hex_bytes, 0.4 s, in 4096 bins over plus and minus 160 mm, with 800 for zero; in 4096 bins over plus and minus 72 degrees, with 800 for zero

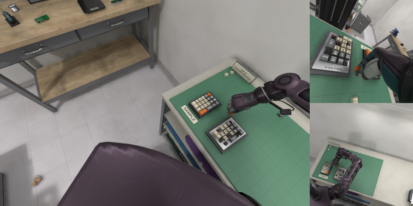R 340 525 227, 0 100 1, -100 0 -8, 4, tips 13 26 104, 13 49 106, 5 37 56, -9 35 50, -18 34 45. Base. Camera 587, 0 89 46, 100 0 0

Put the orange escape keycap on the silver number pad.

97384C8217FB7FD5EFFFF800800800800800800800800800800800800800800800800800800
